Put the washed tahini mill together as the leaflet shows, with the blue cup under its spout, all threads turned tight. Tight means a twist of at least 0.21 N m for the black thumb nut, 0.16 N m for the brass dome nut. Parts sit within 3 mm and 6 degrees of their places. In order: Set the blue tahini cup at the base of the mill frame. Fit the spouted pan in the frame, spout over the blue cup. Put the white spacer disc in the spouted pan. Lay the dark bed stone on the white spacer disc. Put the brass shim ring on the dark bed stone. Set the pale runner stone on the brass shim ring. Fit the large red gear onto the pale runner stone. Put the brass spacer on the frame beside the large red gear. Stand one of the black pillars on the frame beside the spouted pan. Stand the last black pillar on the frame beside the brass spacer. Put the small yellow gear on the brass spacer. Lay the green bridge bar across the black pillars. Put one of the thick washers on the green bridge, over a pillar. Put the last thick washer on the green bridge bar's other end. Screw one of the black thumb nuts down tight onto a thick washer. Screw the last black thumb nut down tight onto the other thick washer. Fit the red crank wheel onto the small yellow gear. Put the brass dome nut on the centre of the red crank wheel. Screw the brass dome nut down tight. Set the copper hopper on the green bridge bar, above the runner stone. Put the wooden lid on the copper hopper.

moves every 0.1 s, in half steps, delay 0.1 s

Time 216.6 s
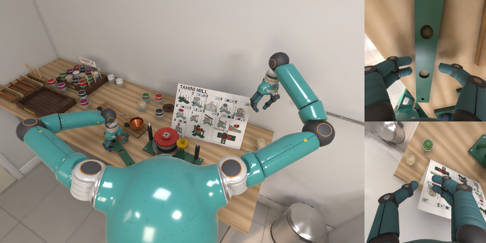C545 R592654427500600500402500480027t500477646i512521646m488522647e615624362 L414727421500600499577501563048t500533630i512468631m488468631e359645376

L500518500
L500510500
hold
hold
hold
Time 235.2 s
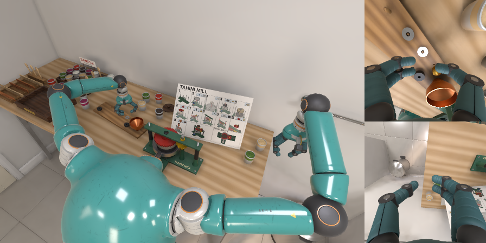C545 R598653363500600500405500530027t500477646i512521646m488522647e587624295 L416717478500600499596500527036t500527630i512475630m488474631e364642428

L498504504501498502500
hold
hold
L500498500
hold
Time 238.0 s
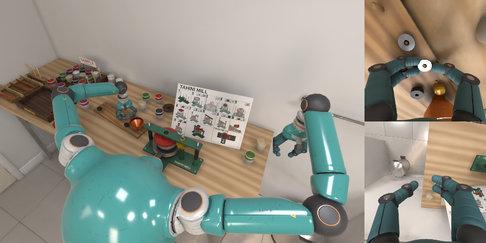C545 R598653363500600500405500530027t500477646i512521646m488522647e586624295 L415728480500600500595500533020t500520630i512483630m488483631e365647429

Lt500496500m500499500
Lt500500499i500501500m500501499
Lt500498498i500502499m500503499
Lt500499498
Lt500498499m500505499
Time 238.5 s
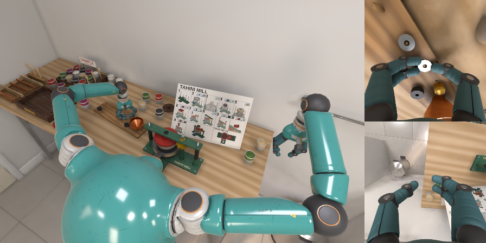C545 R598653363500600500405500530027t500477646i512521646m488522647e587624295 L415728480500600500595500533018t500519630i512485631m488483631e365647429

hold
Li500502499
hold
hold
L502496499t500497499m500505498
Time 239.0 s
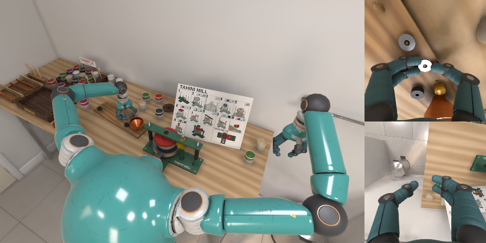C545 R598653363500600500405500530027t500477646i512521646m488522647e587624295 L415728480500600500595500532017t500519630i512486631m488483632e365647429

L502490499t500497498
L502482499
L504474495
L511460485
L522448473e495470493
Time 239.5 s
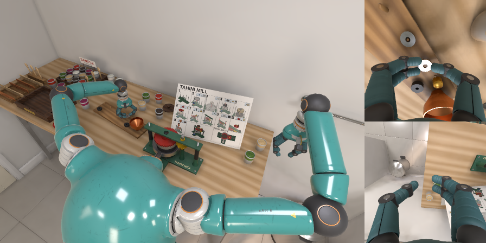C545 R598653363500600500405500530027t500477646i512521646m488522647e587624295 L416723479500600500595500533017t500519630i512486631m488483632e364645429

L539438454
L550432439
L558434432
L560434428
L560436425497502499500
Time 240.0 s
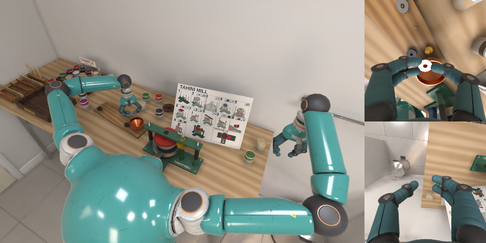C545 R598653363500600500405500530027t500477646i512521646m488522647e586624295 L428706464500600501595500533017t500519630i512486631m488483632e364637427

L565438424
L565440424e534470511
L564440423e540470512
L564440423
L562442424498502501500
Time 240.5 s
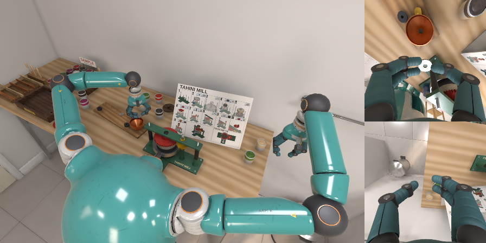C545 R598653363500600500405500530027t500477646i512521646m488522647e586624295 L446689443500600500595500532017t500519630i512486631m488483632e371630430

L558452429
L554464437
L541480453
L527490469
L511498485
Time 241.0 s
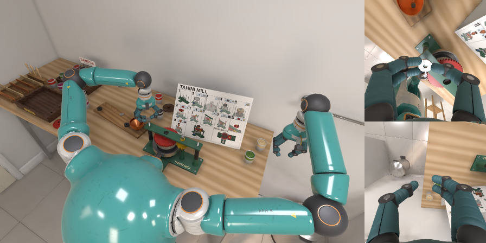C545 R598653363500600500405500530027t500477646i512521646m488522647e586624295 L459679427499600500595501531017t500519630i512486631m488483632e385625433

hold
hold
hold
hold
L501502502
L498506501499500498500
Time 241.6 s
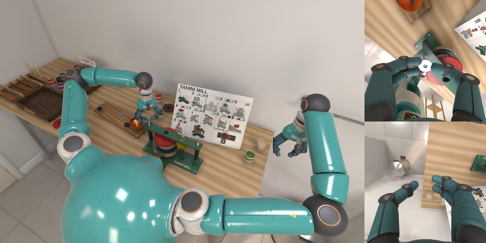C545 R598653363500600500405500530027t500477646i512521646m488522647e586624295 L460679426499600499595501531017t500519630i512486631m488483632e386625434

L498510501
L497512502t500497499i500502499m500505497
L497512502
L498510501499500498500
L500508500
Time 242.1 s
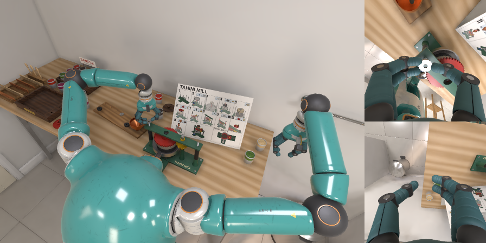C545 R598653363500600500405500530027t500477646i512521646m488522647e586624295 L459682426500600499595501531017t500519630i512486630m488484631e385626434

L500506500
L500508500
L500510500
L500514500e500498500
L500518500
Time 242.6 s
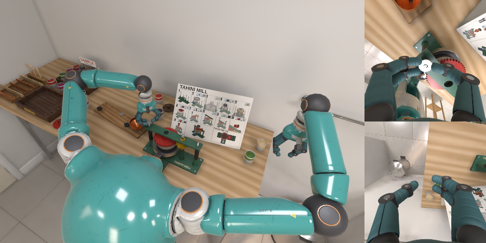C545 R598653363500600500405500530027t500477646i512521646m488522647e586624295 L459684426500600498595500531017t500519630i512487630m488484631e385627434

L500516500
L500514500
L500510500
L500506500
hold
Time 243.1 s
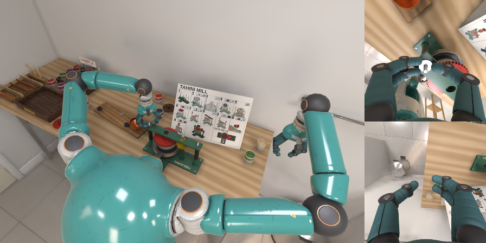C545 R598653363500600500405500530027t500477646i512521646m488522647e587624295 L459688426500600498595500531017t500519630i512487630m488484631e385628434

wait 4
Lt500498499i500501500m500502499
Lt500499500i500501500m500501500
Lt500502500i500498500m500498500
Lt500503500i500497500m500497500
Lt500505500i500495500m500495500
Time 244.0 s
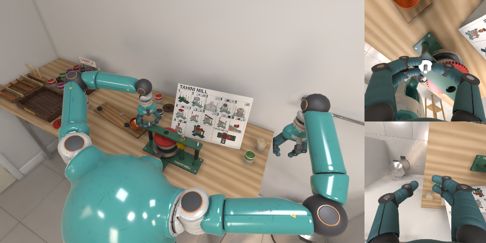C545 R598653363500600500405500530027t500477646i512521646m488522647e587624295 L459688426500600498595500531018t500520630i512486630m488484631e385628434

Lt500503500i500493500m500495500
Lt500501499
hold
hold
hold
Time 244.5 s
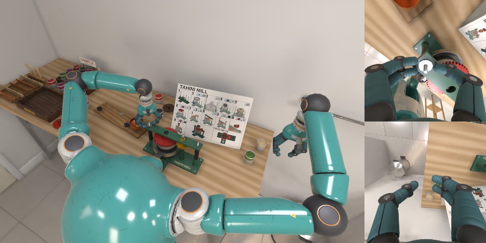C545 R598653363500600500405500530027t500477646i512521646m488522647e587624295 L459688426500600498595500531028t500523629i512479630m488478631e385628434

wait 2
L497494502t500504500i500496500m500496499
L493488507
L480486524t500503500m500497500
L465492541
L447510560501500502500
L433528575
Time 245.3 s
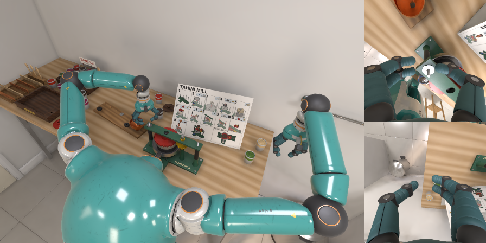C545 R598653363500600500405500530027t500477646i512521646m488522647e587624295 L455686431500600498595500531035t500527629i512475630m488474631e380628433

L425542582
L425550585502498499500
L427554584e458514480
L425554585
L424552583
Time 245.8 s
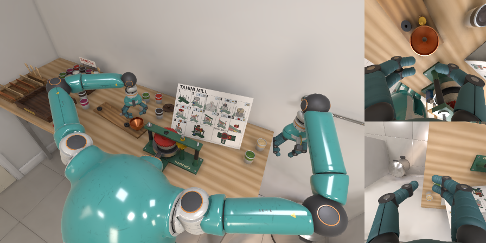C545 R598653363500600500405500530027t500477646i512521646m488522647e587624295 L436697453501600499595500532035t500527629i512475630m488474631e366633428

L424554583501498502500
L427554584
L428552583503500501500
L433548575503500501500
L440542565
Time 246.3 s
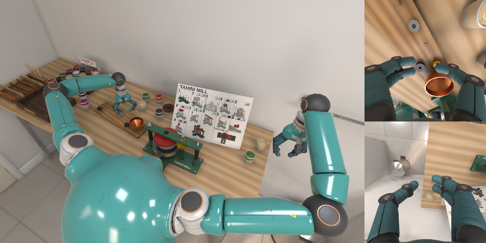C545 R598653363500600500405500530027t500477646i512521646m488522647e586624295 L415712476500600499595500532035t500527629i512475630m488474631e361639426

L458532548
L473520531
L489508515
hold
hold
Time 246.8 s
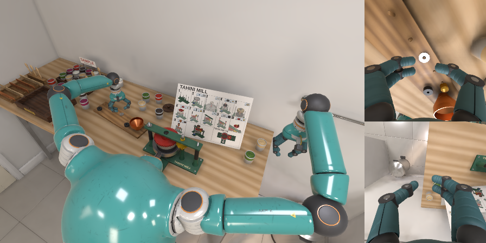C545 R598653363500600500405500530027t500477646i512521646m488522647e586624295 L405719488500600499595500532035t500527629i512475630m488474631e363644428

hold
hold
L500508500
L500516500
L500526500
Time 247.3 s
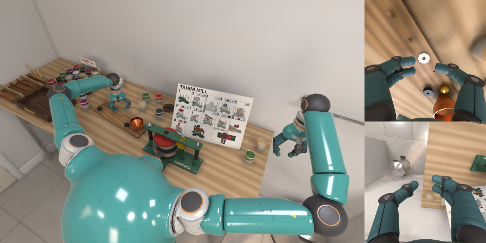C545 R598653363500600500405500530027t500477646i512521646m488522647e586624295 L405720488500600500595500532035t500527629i512475630m488474631e363644428

L500532500
L502532499
L502526499e505502504
L500516500e504498502
L501506502
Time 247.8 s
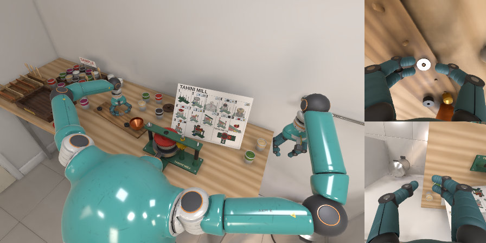C545 R598653363500600500405500530027t500477646i512521646m488522647e587624295 L405728487500600500595500532035t500527629i512475630m488474631e364647429

hold
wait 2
Lt500494500i500504500m500504500
Lt500493500i500505500m500505500
Lm500505500
Li500505500m500505500
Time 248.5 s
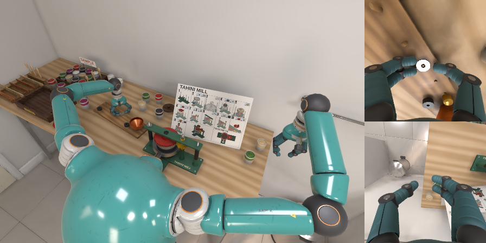C545 R598653363500600500405500530027t500477646i512521646m488522647e587624295 L405728488500600500595500532027t500522629i512478630m488478631e364647429

Li500505500m500505500
Lt500499500i500505500m500505500
Lt500498500i500505500m500501500
Lt500497500i500505500
Lt500496500i500499500
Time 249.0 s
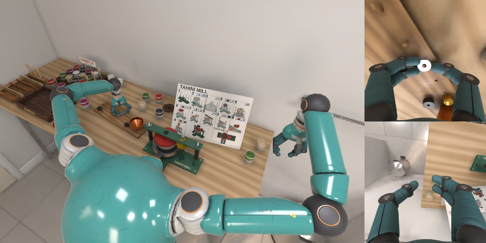C545 R598653363500600500405500530027t500477646i512521646m488522647e587624295 L405728488500600500595500532019t500519629i512484631m488482631e364647429

Lt500496500i500499500
Lt500501499i500501499m500502499
Lt500500499i500504499m500504498
Lt500499498m500505498
hold
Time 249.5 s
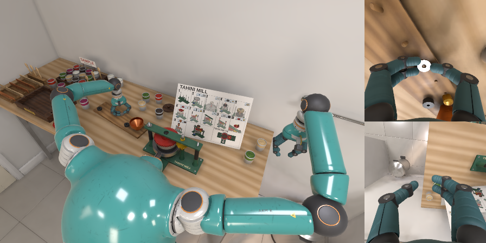C545 R598653363500600500405500530027t500477646i512521646m488522647e587624295 L405728488500600500595500532017t500517629i512485631m488481631e364647429

L502500499
hold
hold
hold
L500496500
L500492500
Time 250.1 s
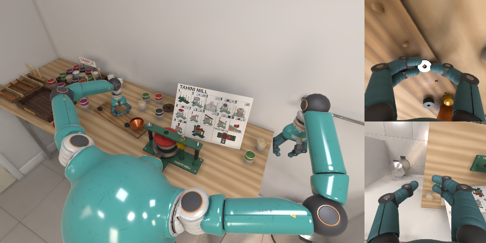C545 R598653363500600500405500530027t500477646i512521646m488522647e587624295 L405728488500600500595500532017t500518629i512486631m488482631e364647429

L502484499
L505476494
L519468485
L534462475
L554454458
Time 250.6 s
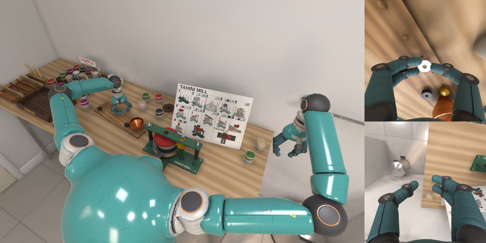C545 R598653363500600500405500530027t500477646i512521646m488522647e587624295 L408722485500600500595500532017t500518629i512486631m488482631e364644428

L569450445
L576448438
L578450437
L583450436
L581450438
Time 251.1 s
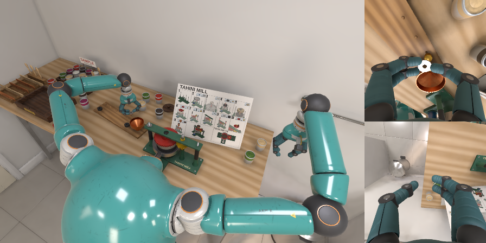C545 R598653363500600500405500530027t500477646i512521646m488522647e587624295 L427708470500600500595500532017t500518629i512486631m488482631e365639429

L583448436e539476515
L581448435
L581448435
L580450436
L580448436
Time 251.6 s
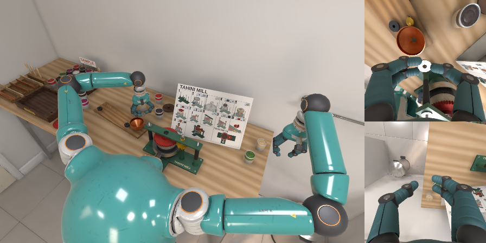C545 R598653363500600500405500530027t500477646i512521646m488522647e586624295 L450694452500600500595500532017t500518629i512486631m488482631e376633433

L581448435
L583452434e574472510
L584458435497502499500e579472506
L586468434
L588476430
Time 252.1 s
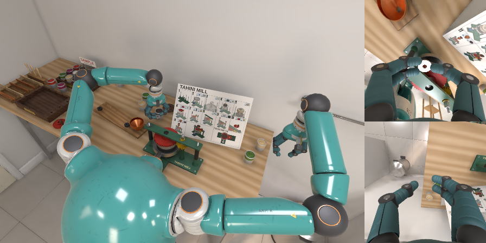C545 R598653363500600500405500530027t500477646i512521646m488522647e586624295 L472681435500600499595501532017t500518629i512486631m488482631e395627436

L590478429
L589482427
L590486429
L590488429
L588494430
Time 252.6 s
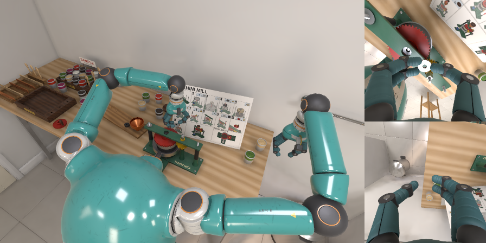C545 R598653363500600500405500530027t500477646i512521646m488522647e586624295 L497676415499600499595501532017t500518629i512486631m488482631e422623434

L586502431499502498500
L580512436
L568518447
L549518462
L530514477
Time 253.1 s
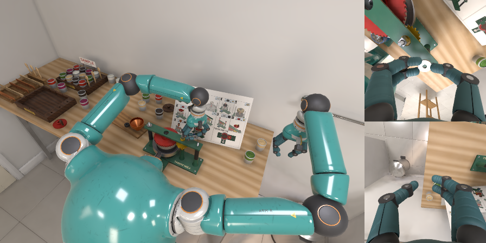C545 R598653363500600500405500530027t500477646i512521646m488522647e586624295 L518678398499600499595501531017t500518629i512486631m488482631e446623424

L514508488
Le502494496
hold
hold
hold
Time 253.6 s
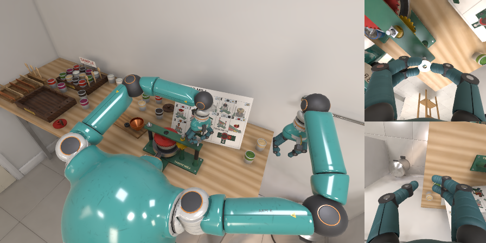C545 R598653363500600500405500530027t500477646i512521646m488522647e586624295 L520680396500600499595500531017t500518629i512486631m488482631e450623421

hold
L498504501
L498508501
L498510501
L500510500
L500508500
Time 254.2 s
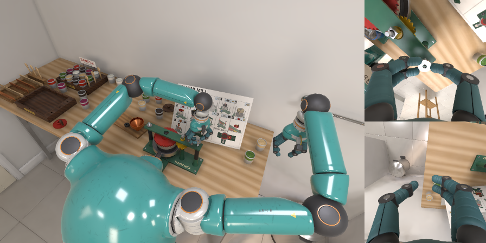C545 R598653363500600500405500530027t500477646i512521646m488522647e586624295 L520681396500600499595500531017t500518629i512486631m488482631e450623422

L499506498t500497498m500502499
L500506500
L500508500
L500512500
L500516500
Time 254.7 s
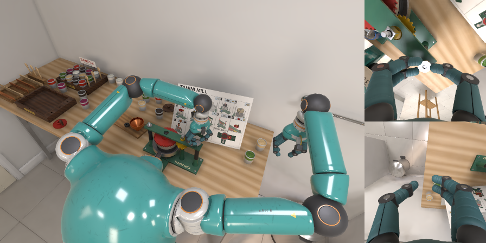C545 R598653363500600500405500530027t500477646i512521646m488522647e586624295 L520684396500600499595500531016t500517629i512487630m488481631e450625422

L502516499
L502514499
L500512500
L500508500
L500504500t500497499m500504499
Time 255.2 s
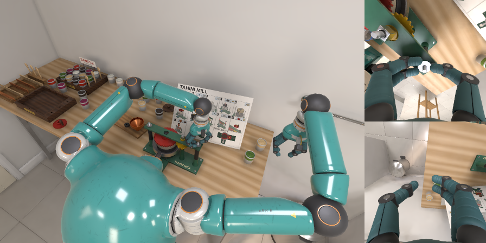C545 R598653363500600500405500530027t500477646i512521646m488522647e586624295 L520687396500600499595500531016t500517629i512487630m488481631e450627423

L500502500
hold
hold
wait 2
L498502501
hold
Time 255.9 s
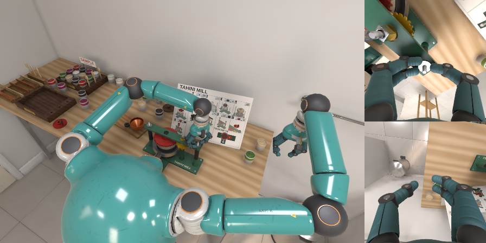C545 R598653363500600500405500530027t500477646i512521646m488522647e586624295 L520688396500600499595500531016t500517629i512487630m488482631e450627423

L499504503
hold
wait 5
Lt500498499m500502499
Lt500500499i500501500m500501500
Lt500502500i500498500m500498500
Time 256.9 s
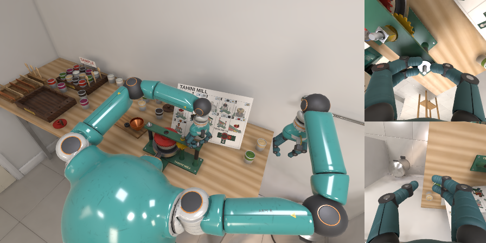C545 R598653363500600500405500530027t500477646i512521646m488522647e586624295 L520688397500600499595500531016t500517629i512487630m488482631e450627423

Lt500503500i500496500m500497500
Lt500504500i500495500m500495500
Lt500504500i500493500
Li500494500
Lm500499500
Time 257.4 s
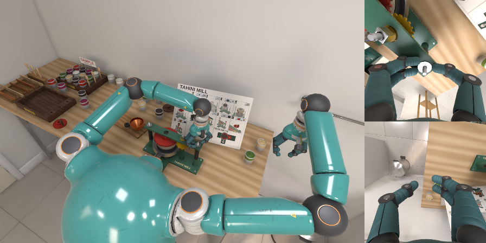C545 R598653363500600500405500530027t500477646i512521646m488522647e586624295 L520688397500600499595500531024t500521629i512482630m488478631e450627423

Lt500501501m500501500
hold
L500492500
L500476500
L500466500
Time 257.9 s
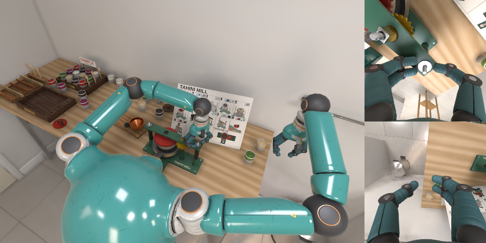C545 R598653363500600500405500530027t500477646i512521646m488522647e586624295 L520687397500600499595500531028t500523630i512478630m488478631e450627423

L499464498
L500470500
hold
L500498500
hold
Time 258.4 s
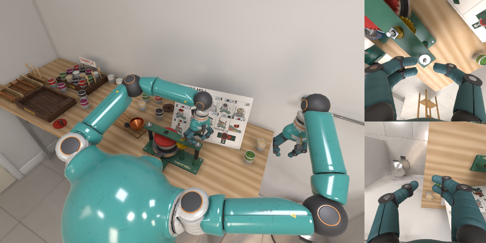C545 R598653363500600500405500530027t500477646i512521646m488522647e586624295 L520680397500600499595500531028t500523630i512478630m488478631e449623422

hold
Lt500502502i500498502m500498502
Lt500512511i500487511m500487511
Lt500530517i500468517m500468517
Lt500542514i500460515m500460514
Lt500536506i500465506m500465506
hold
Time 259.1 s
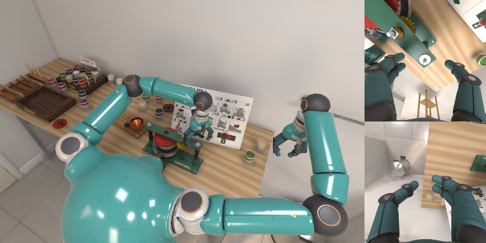C545 R598653363500600500405500530027t500477646i512521646m488522647e586624295 L520680397500600499595500531096t500557648i512444648m488444648e449623422

Lt500512498i500487498m500487498
hold
hold
hold
L495492503500498500500t500491500i500509500m500508500
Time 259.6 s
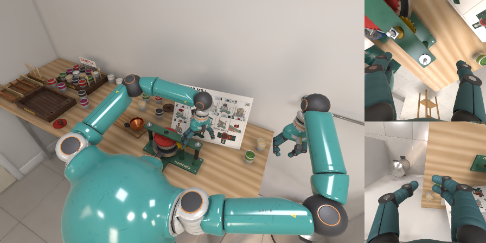C545 R598653363500600500405500530027t500477646i512521646m488522647e586624295 L520680396500600499595500531126t500575646i512426646m488427647e449623422

L487482509500494500500t500488500i500513500m500512500
L467472520500488500500t500489500i500512500m500511500
L451468531500482500500t500492499i500511499m500510499
L433472543500476500500t500493500i500512500m500511500
L420482552500472500500t500494500i500512500m500511500
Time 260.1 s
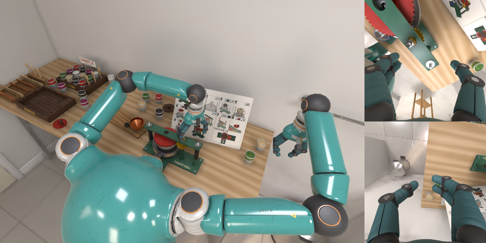C545 R598653363500600500405500530027t500477646i512521646m488522647e586624295 L512674402500600499591500541102t500561646i512442646m488441647e443620425

L410492559500468500500t500494500i500513500m500512500
L406500561501466502500t500493500i500512500m500512500
L405504563501466502500t500493500i500512500m500512500
L404506561498466501500t500492500i500512500m500512500
L404508561498466501500t500491500i500512500m500512500e395500506
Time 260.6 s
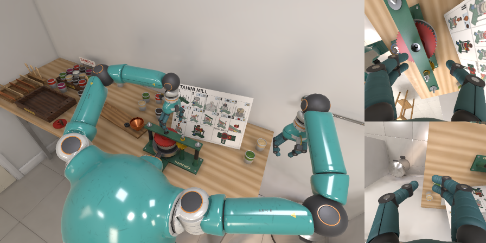C545 R598653363500600500405500530027t500477646i512521646m488522647e586624295 L487673418501600500574500567075t500551646i512460647m488459647e416619433

L405508563501466502500t500491500i500505500m500511500
L406512561501466502500t500491500i500505500m500505500
L407518559500468500500t500490500i500503500m500504500
L411528558500468500500t500488500
L411538558501468502500t500497499i500503499m500505499
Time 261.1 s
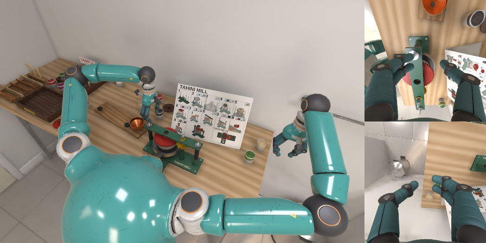C545 R598653363500600500405500530027t500477646i512521646m488522647e586624295 L461677434501600500550500587051t500538646i512469647m488469647e388621433

L416550555499470503500t500490498i500510498m500510498
L420558552500472500500t500497500i500502500m500502500
L421564551500472500500t500490498i500505499m500504499
L421564551501472502500t500501501i500496501m500495501e448514477
L423564550501472502500i500496501
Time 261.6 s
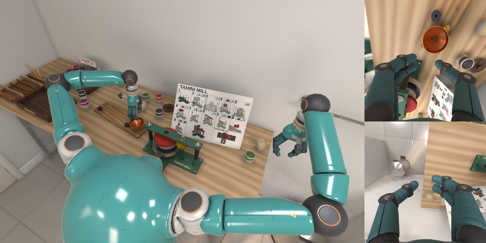C545 R598653363500600500405500530027t500477646i512521646m488522647e586624295 L438692449500600499523501597035t500527645i512475646m488476646e368628427

L426562548502474499500
L431558545502476499500
L443554537501480502500
L460540527501486502500
L475526517500490500500
